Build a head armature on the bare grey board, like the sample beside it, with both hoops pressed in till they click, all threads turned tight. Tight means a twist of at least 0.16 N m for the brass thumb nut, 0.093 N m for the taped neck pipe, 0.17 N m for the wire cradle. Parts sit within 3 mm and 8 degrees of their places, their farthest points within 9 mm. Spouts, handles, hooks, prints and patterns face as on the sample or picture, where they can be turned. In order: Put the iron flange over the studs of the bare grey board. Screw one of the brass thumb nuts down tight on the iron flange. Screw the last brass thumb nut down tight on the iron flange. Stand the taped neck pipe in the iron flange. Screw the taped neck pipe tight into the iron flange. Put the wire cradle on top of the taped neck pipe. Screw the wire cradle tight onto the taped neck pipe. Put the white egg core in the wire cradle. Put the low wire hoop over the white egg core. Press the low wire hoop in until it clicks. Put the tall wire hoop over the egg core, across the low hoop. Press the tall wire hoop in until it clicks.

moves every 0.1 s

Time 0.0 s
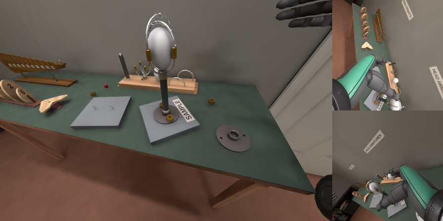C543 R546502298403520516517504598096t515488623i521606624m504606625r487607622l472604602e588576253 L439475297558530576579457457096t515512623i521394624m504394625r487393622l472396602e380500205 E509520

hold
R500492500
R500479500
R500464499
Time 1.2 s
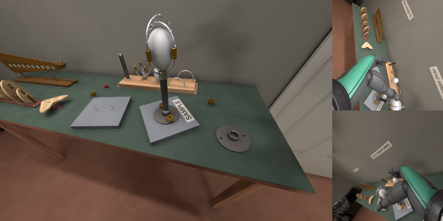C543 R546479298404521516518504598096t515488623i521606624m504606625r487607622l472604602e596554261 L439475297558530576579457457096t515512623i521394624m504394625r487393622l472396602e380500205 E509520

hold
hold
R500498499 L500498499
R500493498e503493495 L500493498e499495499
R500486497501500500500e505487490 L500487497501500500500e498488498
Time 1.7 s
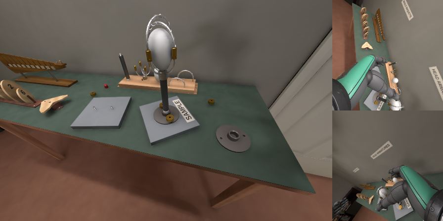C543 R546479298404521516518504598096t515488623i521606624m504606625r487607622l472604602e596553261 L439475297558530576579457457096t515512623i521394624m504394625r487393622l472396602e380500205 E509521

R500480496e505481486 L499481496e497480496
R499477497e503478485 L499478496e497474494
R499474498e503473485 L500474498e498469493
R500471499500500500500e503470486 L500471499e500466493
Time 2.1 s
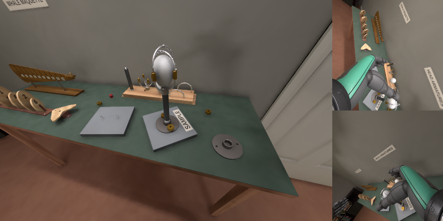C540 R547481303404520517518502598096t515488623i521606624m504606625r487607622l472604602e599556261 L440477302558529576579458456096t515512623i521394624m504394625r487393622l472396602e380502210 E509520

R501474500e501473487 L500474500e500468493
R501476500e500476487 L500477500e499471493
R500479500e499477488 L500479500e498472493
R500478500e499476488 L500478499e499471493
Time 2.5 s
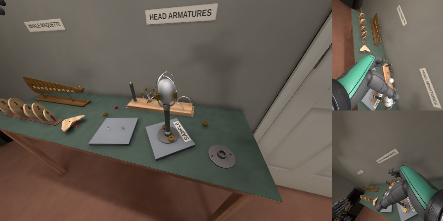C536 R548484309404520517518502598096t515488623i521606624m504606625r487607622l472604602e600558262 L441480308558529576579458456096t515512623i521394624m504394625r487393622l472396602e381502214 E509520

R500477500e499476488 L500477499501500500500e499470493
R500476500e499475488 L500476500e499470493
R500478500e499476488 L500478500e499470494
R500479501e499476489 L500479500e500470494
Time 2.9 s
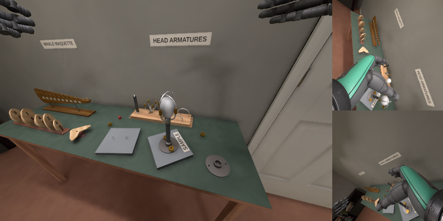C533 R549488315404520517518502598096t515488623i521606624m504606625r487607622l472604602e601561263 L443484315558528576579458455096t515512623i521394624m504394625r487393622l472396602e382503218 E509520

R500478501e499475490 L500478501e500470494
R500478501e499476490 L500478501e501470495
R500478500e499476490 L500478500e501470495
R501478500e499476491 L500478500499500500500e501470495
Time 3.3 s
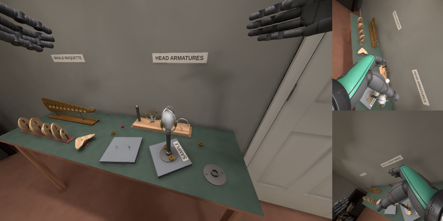C530 R550491321404520517518503598096t515488623i521606624m504606625r487607622l472604602e601563265 L444487321559528576579458455096t515512623i521394624m504394625r487393622l472396602e383503221 E509520

R501478500e499476492 L500478500e501471496
R500479501e499476492 L500478501e501472496
R500480502e499477492 L500479501e500473496
R500479501e499476492 L500479501e500473496
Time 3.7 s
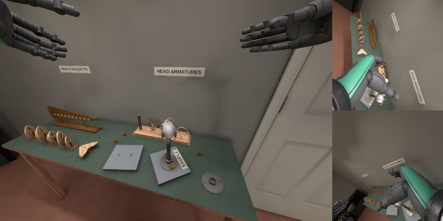C528 R551493326404520518519503598096t515488623i521606624m504606625r487607622l472604602e602564266 L445489326559529576579458455096t515512623i521394624m504394625r487393622l472396602e384503224 E509520

R500478501e499476493 L500479501e501472497
R500478501e499476493 L500478501e501472497
R501479502e499476493 L500479501e501472497
R501481501499500500500e500478492 L500481501e500473497
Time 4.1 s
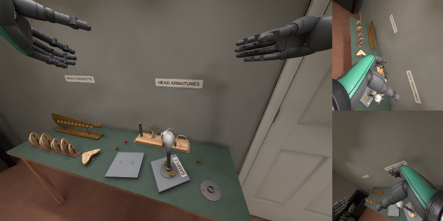C525 R552496331404520518519503598096t515488623i521606624m504606625r487607622l472604602e602566268 L445492331559529576579458455096t515512623i521394624m504394625r487393622l472396602e385502228 E509520

R500485501e500481491 L500485501499500500500e499476498
R500491501e501487493 L500490501e499483500
R500496501
hold
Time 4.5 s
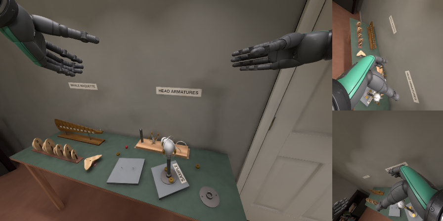C524 R553499334404521517519503598096t515488623i521606624m504606625r487607622l472604602e603568268 L446495334559530575579457456096t515512623i521394624m504394625r487393622l472396602e385503230 E509520

R500499501 L500499501
hold
hold
hold
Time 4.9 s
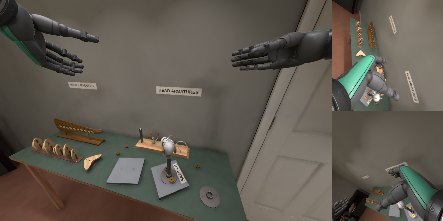C524 R553499334404521517519504598096t515488623i521606624m504606625r487607622l472604602e602567268 L446495334559530575579457456096t515512623i521394624m504394625r487393622l472396602e385503230 E509521

B501499499
B507493496
B516484490
B526474484
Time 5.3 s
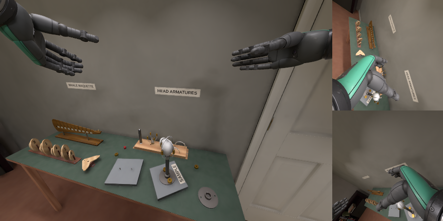C524 R553498334404521518519503598096t515488623i521606624m504606625r487607622l472604602e604567269 L446495334559529575578457455096t515512623i521394624m504394625r487393622l472396602e387503231 E509520

B532467479
B536463477
B536464477
B532468480
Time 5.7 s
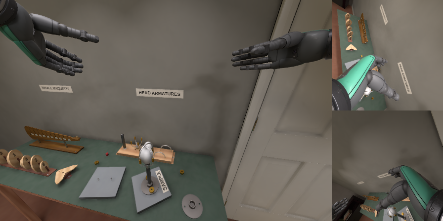C524 R553499334404520518519504598096t515488623i521606624m504606625r487607622l472604602e602567267 L446495334559530575579457456096t515512623i521394624m504394625r487393622l472396602e384503229 E509521

B524475484
B515485490
hold
hold
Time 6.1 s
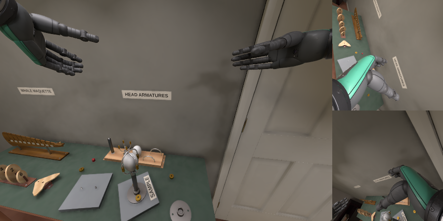C524 R553499334404520517519504598096t515488623i521606624m504606625r487607622l472604602e601567267 L446495334559530575579457456096t515512623i521394624m504394625r487393622l472396602e383503229 E509521

hold
hold
hold
hold
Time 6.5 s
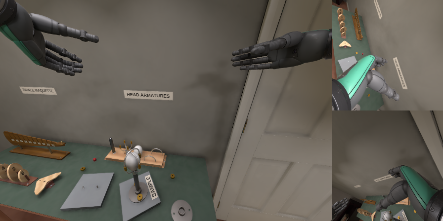C524 R553499334404521518519503598096t515488623i521606624m504606625r487607622l472604602e603567268 L446495334559530575579457456096t515512623i521394624m504394625r487393622l472396602e385503230 E509520

hold
hold
hold
hold
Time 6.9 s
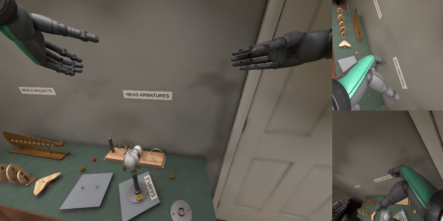C524 R553499334404521518519503598096t515488623i521606624m504606625r487607622l472604602e603567268 L446495334559530575579457456096t515512623i521394624m504394625r487393622l472396602e385503230 E509520

Li501500500r500505501
Lm501500500r500528499l501515506
Li502500500m502500500r501560478l505546502
Lr502560452l507564478
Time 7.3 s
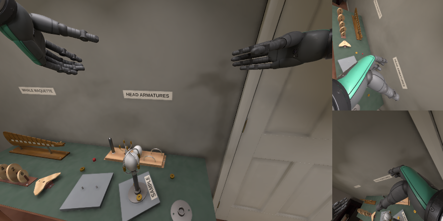C524 R553499334404521518519503598096t515488623i521606624m504606625r487607622l472604602e602567268 L446495334559530575579457456096t515512623i522395624m505394625r486424620l473413609e385503230 E509520

Lr504536447l506549454
Ll503521458
R500500500 Ll500500478
Ll500498493
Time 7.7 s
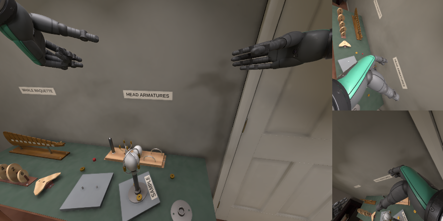C524 R553499334404521518519503598096t515488623i521606624m504606625r487607622l472604602e603567268 L446495334559530575579457456096t515512623i523394624m506394625r490460567l478462563e385503230 E509520

Lr500500499 E504506
L500500500l501500498 E521526
E544556
E564580
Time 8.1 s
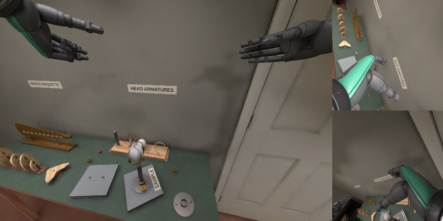C527 R557498332404521521522503597096t515488623i521606624m504606625r487607622l472604602e604566264 L450494336561530573577457453096t515512623i523394624m506394625r490460566l478461561e385502234 E511523

Ll500500499 E568585
E552566
hold
hold
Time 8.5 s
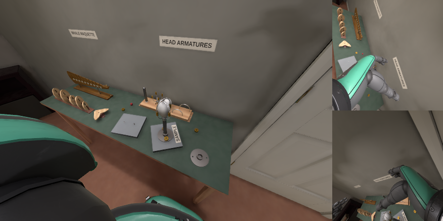C545 R582491316413521545546503589096t515488623i521606624m504606625r487607622l472604602e610559239 L480487348578530555562457435096t515512623i523394624m506394625r490460566l478461560e391495265 E526542

hold
hold
hold
hold
L496509497499504502500t500499500i501503501m500501500
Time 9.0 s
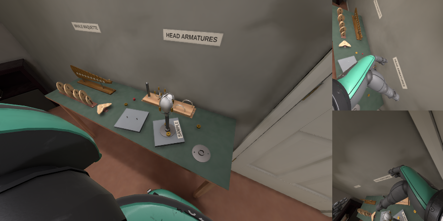C546 R583490315414521546548503588096t515488623i521606624m504606625r487607622l472604602e610559237 L481486348579530554561457434096t515512623i523394624m506394625r490460566l478461560e391494267 E527543

L492520494498508504500t500494501i501510501m500507500
L488533491497513506500t500488501i500515501m500512500
L488541490496515508500t500486501i500512500m500512500
L495547489496518510500t500488500i500511500m500512500e485549514
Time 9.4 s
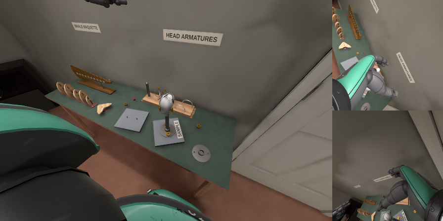C546 R583490315414521546547503588096t515488623i521606624m504606625r487607622l472604602e610559237 L478496345583536543555459428084t515504624i524407626m506403625r490460566l478461560e384510273 E527543

L503550488496518511500t500489500i500511500m500512500e490531500
L512552488497518511500t500488500i500510500m500512500
L519552488498517511500t500493500i500504500m500506500
L526551490500517511500t500495500i500503500m500505500
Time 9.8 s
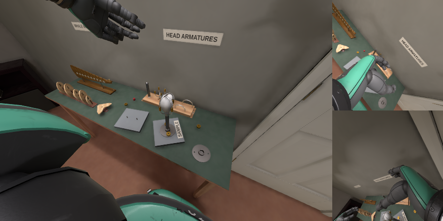C546 R583490315414521546547503588096t515488623i521606624m504606625r487607622l472604602e610559237 L481519340584551517540463416055t515488624i524420626m506418625r490460566l478461560e382519272 E527543

L530550492502517510500t500501500i500501500m501500500
L534548493504516510500t500491499i500506499m500506499r500500499l501500499
L537545493505515509500t500499500i500501500m500502500r500499500l501500500
L540543493505513509500t500492499i500504499m500505499r500500499
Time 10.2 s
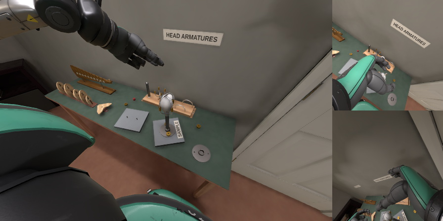C546 R583490315414521546548503588096t515488623i521606624m504606625r487607622l472604602e610559237 L494539336578562502524472407046t515483624i524423625m506422625r490460566l479461559e385524284 E527543

L542542493506512509500t500502500i500498500m500499500r500500501
L543541494506511509500e541566556
L543541494506511508500e544556542
L544540492507510508500
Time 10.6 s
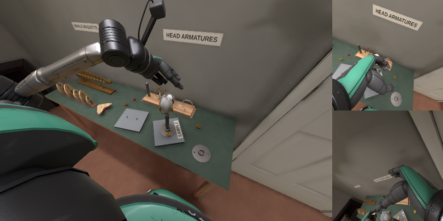C546 R583490315414521546548503588096t515488623i521606624m504606625r487607622l472604602e610559237 L510556333570571494511481402048t515484624i524422625m506421625r490460567l479461560e400548305 E527543

L544542491507509508500
L543541491508509508500
L541542491507508508500
L540543490507507508500
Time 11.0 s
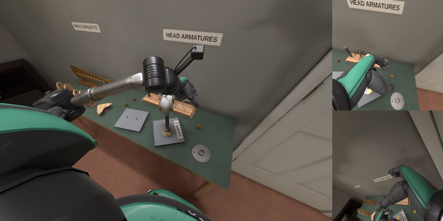C546 R583490315414521546548503588096t515488623i521606624m504606625r487607622l472604602e610559237 L527574330560580493500491400049t515485624i524422625m506421625r490460567l479461560e418563314 E527543

L539545490507506508500
L536547489508505508500
L533549488507504508500
L529551486506504509500
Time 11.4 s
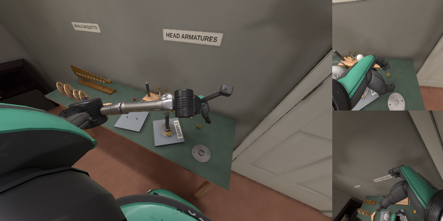C546 R583490315414521546548503588096t515488623i521606624m504606625r487607622l472604602e610559237 L542593326550586497493501400049t515485624i524422625m506421625r490460567l479461560e434572315 E527543

L525553485505503510500e533499507
L518555483504503512500e533486514
L511555484503502514500e535483513
L502556481501502517500e535489508
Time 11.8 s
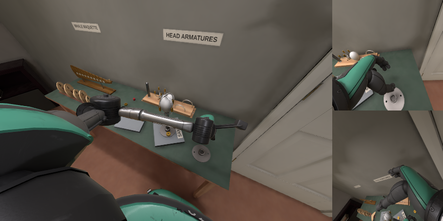C546 R583490315414521546548503588096t515488623i521606624m504606625r487607622l472604602e610559237 L549615320535594500488505401049t515485624i524422625m506421625r490460567l479461560e447570318 E527543

L495553480500501519500e537487506
L489550480500501520500e536485505
L485544482499501519500e535485503
L486534486499501515500e526492499
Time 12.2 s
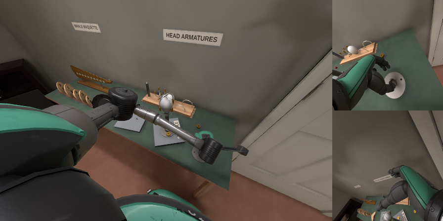C546 R583490315414521546548503588096t515488623i521606624m504606625r487607622l472604602e610559237 L545635312510599500486502401049t515485624i524422625m506421625r490460567l479461560e462565320 E527543

L490524491499500511500
L495512495499500506500
hold
hold
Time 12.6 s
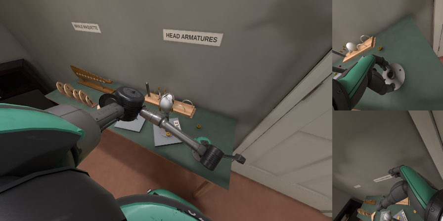C546 R583491315414521546548503588096t515488623i521606624m504606625r487607622l472604602e610559237 L542642310500600499486499401049t515485624i524422625m506421625r490460567l479461560e466565319 E527543

hold
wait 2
L501498505501499501500
L501496509501498501500
L501496508
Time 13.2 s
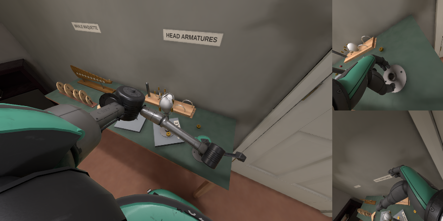C546 R583490315414521546548503588096t515488623i521606624m504606625r487607622l472604602e610559237 L542641312499600500488500401049t515485624i524422625m506421625r490460567l479461560e466565319 E527543

hold
hold
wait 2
L500505500501500501500t500495500i500505500m500504500
L500511500e506500499
